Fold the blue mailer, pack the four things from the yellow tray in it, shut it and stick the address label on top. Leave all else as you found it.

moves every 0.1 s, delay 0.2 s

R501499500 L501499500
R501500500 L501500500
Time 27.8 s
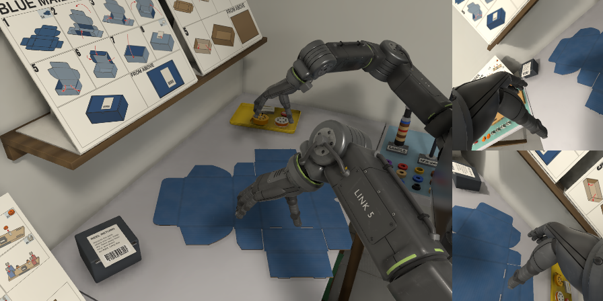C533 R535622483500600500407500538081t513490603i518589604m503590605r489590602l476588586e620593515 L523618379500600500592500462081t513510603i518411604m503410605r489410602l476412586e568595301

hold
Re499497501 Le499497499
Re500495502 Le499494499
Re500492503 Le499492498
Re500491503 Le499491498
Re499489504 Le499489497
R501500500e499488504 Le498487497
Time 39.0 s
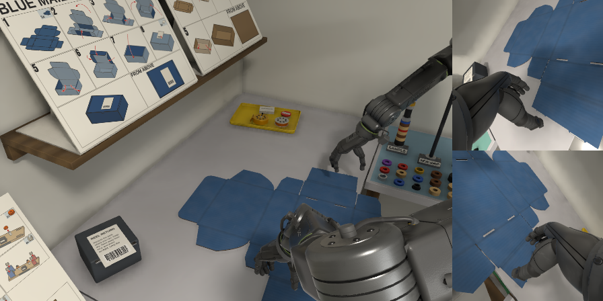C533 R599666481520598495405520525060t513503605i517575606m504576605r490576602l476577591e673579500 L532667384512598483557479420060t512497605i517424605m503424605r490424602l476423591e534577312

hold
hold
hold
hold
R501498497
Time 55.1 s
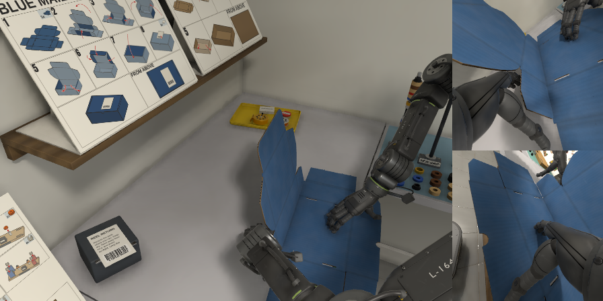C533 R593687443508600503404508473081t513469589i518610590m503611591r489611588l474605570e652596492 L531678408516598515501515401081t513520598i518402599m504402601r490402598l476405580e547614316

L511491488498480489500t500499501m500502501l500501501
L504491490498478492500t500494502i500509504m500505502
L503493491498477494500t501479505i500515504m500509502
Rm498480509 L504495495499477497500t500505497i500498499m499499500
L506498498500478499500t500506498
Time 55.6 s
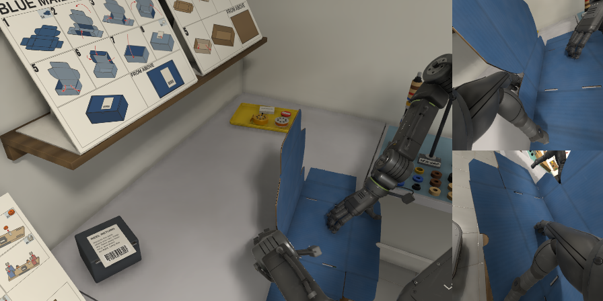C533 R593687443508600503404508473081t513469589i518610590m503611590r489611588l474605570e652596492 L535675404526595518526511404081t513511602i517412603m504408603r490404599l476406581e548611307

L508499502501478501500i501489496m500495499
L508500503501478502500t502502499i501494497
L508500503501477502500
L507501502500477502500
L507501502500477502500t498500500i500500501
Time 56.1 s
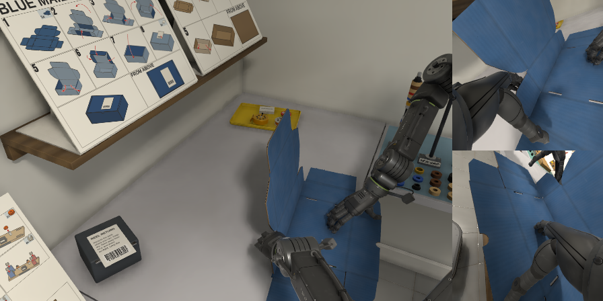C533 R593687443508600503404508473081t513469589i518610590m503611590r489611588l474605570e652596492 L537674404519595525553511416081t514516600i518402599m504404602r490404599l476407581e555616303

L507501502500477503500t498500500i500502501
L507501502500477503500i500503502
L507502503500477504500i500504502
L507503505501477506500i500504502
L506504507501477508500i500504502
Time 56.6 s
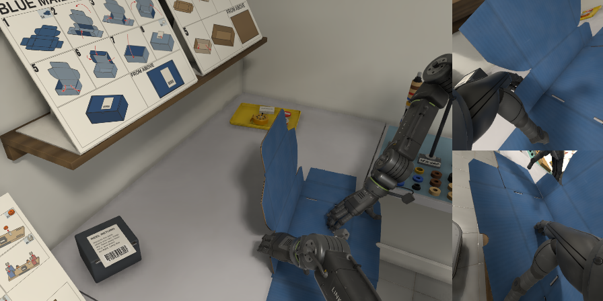C533 R593687443508600503404508473081t513469589i518610590m503611590r489611588l474605570e652596492 L539674405508595530575514436081t513516600i518402600m504404602r490404599l476407581e569627304

L506504508501477509500i500504501e545528522
Rm498480509 L506504509501478510500i499504501
L506504509501478510500
L506504510501478511500
L506504510501478511500
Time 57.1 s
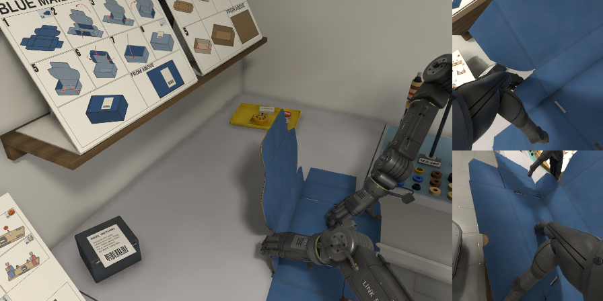C533 R593687443508600503404508473081t513469589i518610590m503611590r489611588l474605570e652596492 L540676408488594531589524461081t513516600i518406601m504404602r490404599l476407581e586638312

L506505511500478511500i500501501e537514535
L506505511500478510500e526510534
L506505512501478510500i500501501e517507534
L505504512501479511500
L505505511501481510500
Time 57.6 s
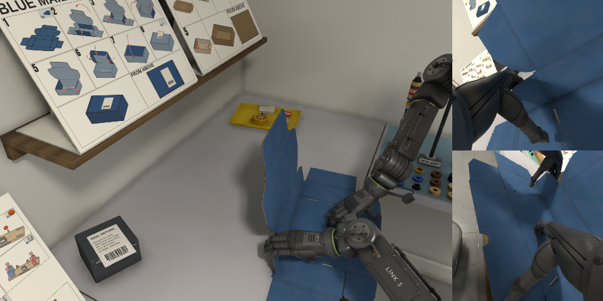C533 R593687443508600503404509473081t513469589i518610590m503611590r489611588l474605570e652596492 L541677411467591526592537489081t513516600i517404600m504404602r490404599l476407581e599643324

L504507508i501503501
L504510505
L502513502
L502513501i501505502
L502511501499500499500
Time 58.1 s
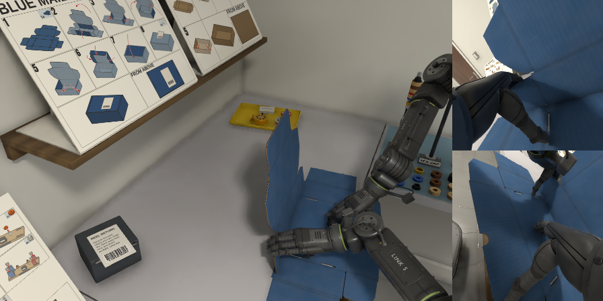C533 R593687443508600503404509473081t513469589i518610590m503611590r489611588l474605570e652596492 L541679413454586521589546506081t513516600i518401599m504404602r489401597l476406581e603644333

Li500507503r500504502l501501501
Li500507504r500505502
L500510502i499508504r500506503
Rm499479509 Lt500502500r500506503
Li499509504r500506503l500501501
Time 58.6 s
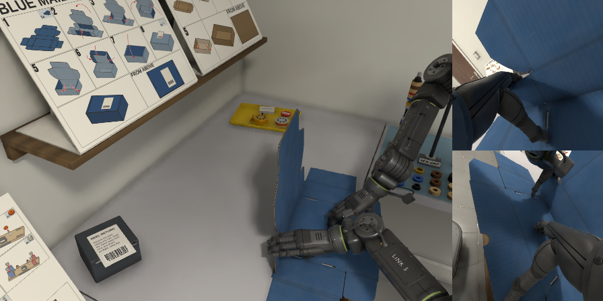C533 R593687443508600504404509473081t513469589i518610590m503611590r489611588l474605570e652596492 L542679413454587520589545506081t513515600i519402600m504404602r489401598l476406581e603644333

Lt500503499i499508503r501506502
Rm499478509
Lt500504498
R503507502500501495500t500501502i500498502m499483509r500498502l501498503 Lt500505498i500503501r500501501
R506497500500502499500t500507506i500493506m500488508r500492506l502494507 L500510501i500501500r500500501
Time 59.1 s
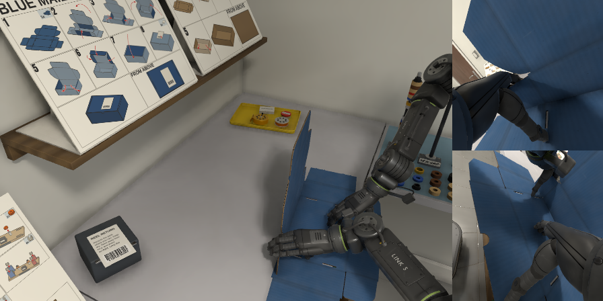C533 R593687443508600504404509473081t513469589i518610590m503611590r489611588l474605570e652596492 L542679413456587521590544506081t512514601i518409602m504404602r490407600l476407582e603644333

R509484497499502504500t500511509i500488509m500486510r500488509l502489510 L500511501r500499500
R514478492497503511500i500487509m500485510r500488509l501489510 Lt500506498i500499500
R516476487495503519500t500506504i500487508m500487508r500488508l500489508 Lt501506498i500499500r500499499l500500499
R519481485494504526500t500504502i500488507m500488506r500487506l500490507 L501511500i500498500
R521486484494504530500t500504502i500488505m500488504r500487503l501491506e570523484 Lt502507497i499499499
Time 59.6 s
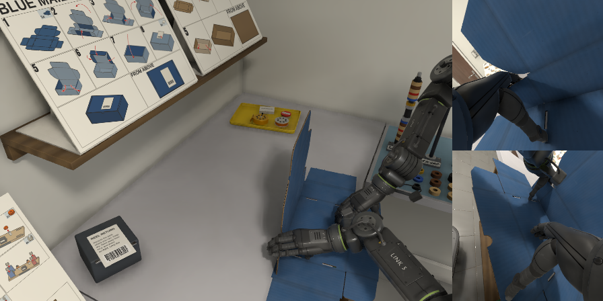C533 R596682441498600501403499476081t513480598i518596600m503597601r490597599l476592583e662597493 L542679414457588521590543505081t511514601i518407602m504404602r489405599l476406582e603644333

R523489484494505532500t500505503i500488503m500488502r500488501l501493504e569524477 Lr500499500l501501500
R524492484494505533500t500507504i500491501m500489500r500488500l500494503e562521474 Lt502508497l501501500
R525493482493504533500t500507503i500490500m500488500r500488500l500492503e550520473 Lt502509496i500499500l500501500
R524495482493503533500t500510503i500490500m500490500r500495500l500495502 Ll500502500
R520513484494502526500t500512502i500496500m500495500r500495500l500495501 Lt502509495i501499500l500502500
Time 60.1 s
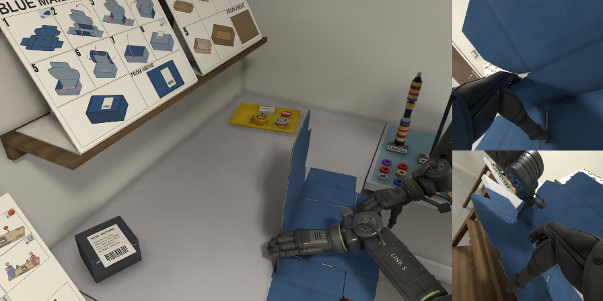C533 R603677435458591495411458484077t513488603i518578606m503577605r490576602l477578591e686605485 L542679413456588520590543505081t512514601i517406601m504404602r489404599l477407582e603644333

R513536488t500511501i500496500m500497500 Lt502510495l500504502
R499541495t500512500 Lt501503498i500503501m500502500r500502501l500505504
R487530502499499503500t500505501i500497500m500497500 Lt500499500i500504501l499502502
R477514508t500499500i500500499m500499500l499504499 Lr500500499l500499499
R473504511t500502500i500500499l499503499 Li500503501m500502500r500506502l500504503
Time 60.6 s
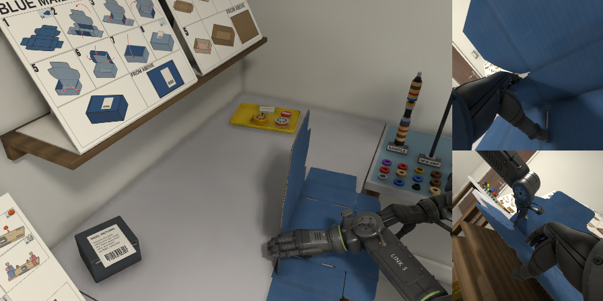C533 R606686431438578491423438488053t513505605i518570606m503571605r490571602l478570593e688615478 L542679413456588520590544505081t512514601i518407602m504406602r489405600l476408583e603644333

R477501509t500501499i500501500 Lm500502501
Rl500501499 Lt500499501i500503502r500506503
Rt500501500i500499501 Li500503502m500502502r500498500
Rt500515499i500492499m500496499 Lt500498501r500504501
R498500501t501527496i500484498m500492499r500492500l499495499 Lt500497501i500504502m500502501r501500500
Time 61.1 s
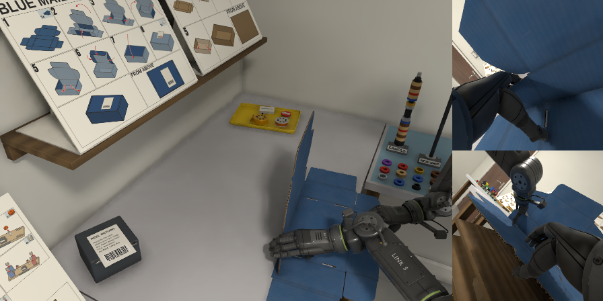C533 R599687434438578491423438488053t513505604i518571605m503570605r490571602l478570593e684617478 L542679413456588520590544505081t512513601i517409603m504408603r489409601l476409584e603644333

Rt499500500i500502500m500501500r500499500l500497499 Lm500502501
Rr500502500l500501499 Lt500499500i500503501r500502501
Rt499486501r500504500l500507499 Lt500501499
Rt499491500 Lt500502499i500502501m500499500r500502501
R498499500t500496500
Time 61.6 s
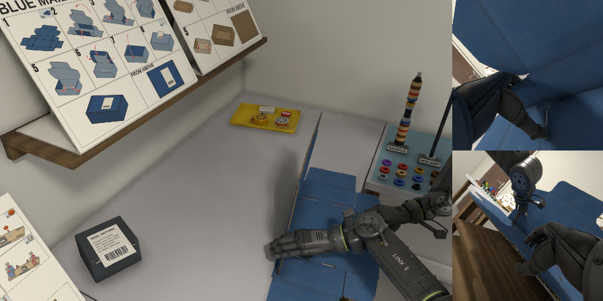C533 R599687434438578491423438488049t513509605i518570605m503570605r490571602l477570592e684617478 L543679413456587520590544506081t513512601i517411604m504411605r490411602l475410584e603644333

R498491500t500501500 Lt500502500
R498482501500500499500t500503500 Lt500502500i500503501r500499500
R496474502499501497500
R494471502499501494500t500504500 Lt500502499
R491472503498501490500
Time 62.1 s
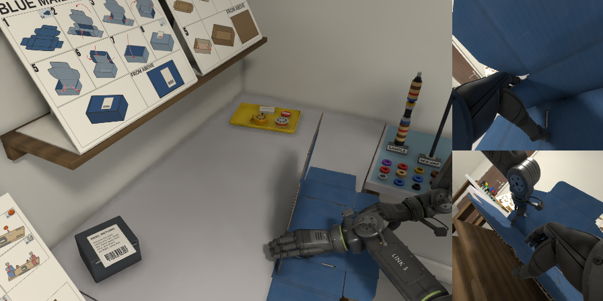C533 R599681434440579491422439489053t513505604i518570605m503570605r490571602l477573592e686614479 L542679413456587521590544506081t513513601i517408603m504410605r490411602l476411585e603644333

R488476503498501488500t499505500 Lt499502499i500502501
R487478503497500486500t499506500
R486480504497500486500t499507500
R484482505496501485500t500507500
R481484506495502485500t500508500
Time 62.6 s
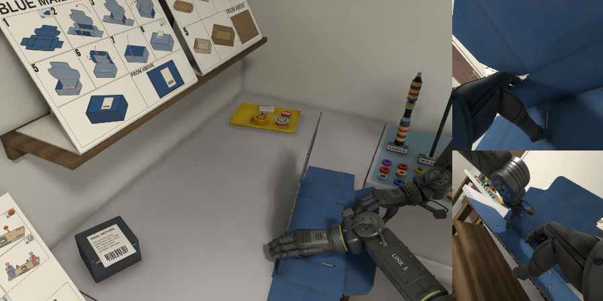C533 R596674436451587490414451491053t513505604i518570605m503570605r490571602l477573592e686609483 L542679414456587520590544506081t514514601i517408603m504410605r490411602l475410585e603644333

R479486507494502484500
R476488509494503484500
R469490512494504483500t500507500e457479518
R461494516493505484500t500508500e451479516
R457503518494504487500
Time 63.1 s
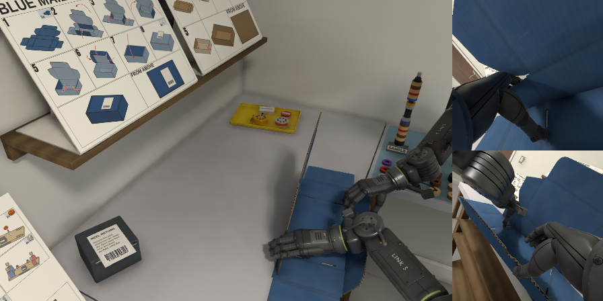C533 R588669438469594484405468497052t513506605i518570605m503570605r490571602l477573592e675603489 L542679414456587520590544506081t514513601i517407603m504410605r490411602l475410585e603644333

R457514518496503491500
R464525515498502495500t500509499
R473531512
R483527507
hold
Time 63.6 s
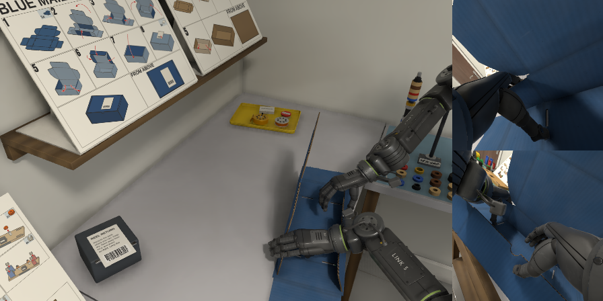C533 R575673444480596480402480502047t514511604i518570605m503570605r490571602l477573592e660601491 L542679414455587520589544506081t515513601i518407603m504410605r490411602l476410584e603644333

Rt498502500
Rt497502501
Rt497501501
Rt496501501
R498504502t496500501i500502500m500502500r500502500l500501500
R501494504500498501500t495494501i500507500m500507500r500507500l500504499
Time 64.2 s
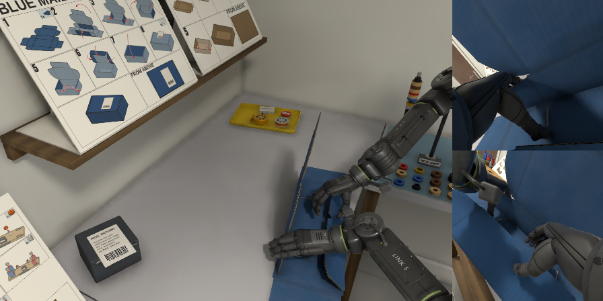C533 R573676444481596480402481502048t515510604i518570605m503570605r490571602l477573592e658602490 L542679414455587520589545506081t516513601i518407603m504410605r490411602l476410584e603644333

R505483505500495501500t495486500i500512500m500512500r500512500l500508497
R514475502501495502500t494480496i500515499m500516500r500513500l500511496
R523473496501496503500t496477492i500516496m500517498r500517497l499514492
R535482489503496506500t497481491i500512496m500513497r500514496
R541488486504496508500t499487493r500509497l500507495e544501498
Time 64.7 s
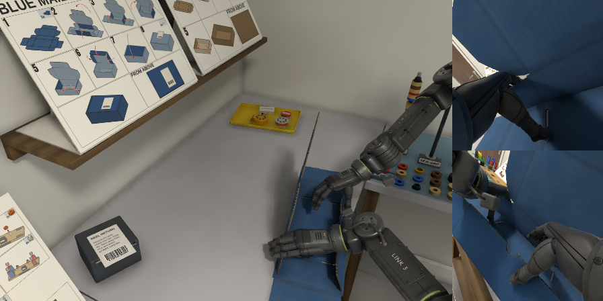C533 R576670445480596480402479498081t510488602i518588604m503588605r489587602l477585587e661598492 L542679414455587520589544506081t515514601i518407603m504410605r490411602l476410584e603644333

R536480494503497507500t503498499i500503498l500504498e542491501
R527468508501499504500t505505503l500503499e535474506
R516465530498501500500
R511473549495503497500
R509485566493504495500t501502501
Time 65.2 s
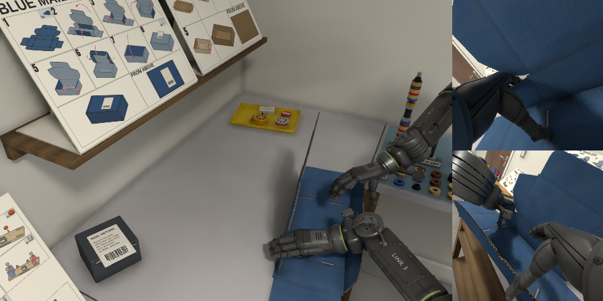C533 R589660445474595482404472494081t514481599i518595601m503596602r489596599l476594582e676592494 L542679414455587520589544506081t515514601i518407603m504410605r490411602l476410584e603644333

R508493576492505495500t499502500
R505499581492506495500
R502503582492508495500
R494511578493513496500
R484520571494517497500
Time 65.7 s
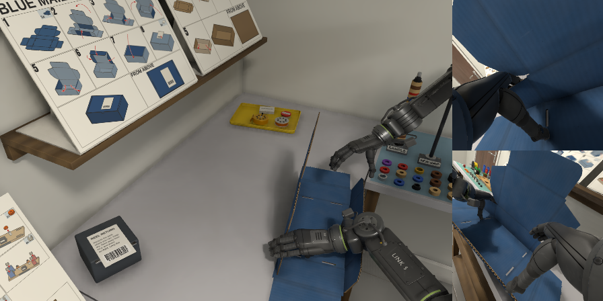C533 R592657473479594474402479503081t513484600i518595601m503596602r489596599l476593582e681576497 L542679414455587520589544506081t515513601i517407603m504410605r490411602l476410584e603644333

R470530557495523499500 L499511500
R458536543497527501500
R449538526499532502500e488577482
R447535515500534503500e490585473
R461526508501528503500e494569474
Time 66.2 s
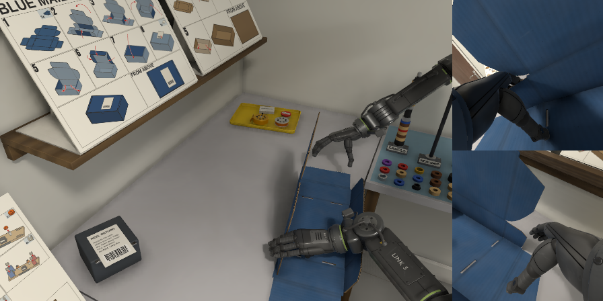C533 R580667494472592474407481531081t513484600i518595601m503596602r489596599l476593582e672586496 L542679414455587520589544506081t515514601i517407603m504410605r490411602l476410584e603644333

R478515505e499545480
hold
hold
hold
R498501500500501500500
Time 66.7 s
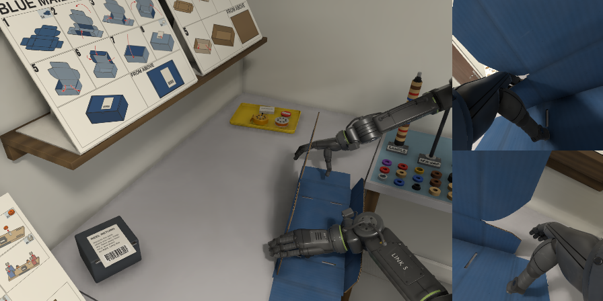C533 R571674497464592482418478552081t513484600i518595601m503596602r489596599l476593582e670603490 L542679414455587520589544506081t515514601i517407603m504410605r490411602l476410584e603644333

hold
hold
R492503489502505501500
R486505479504511502500
R481507471506515502500
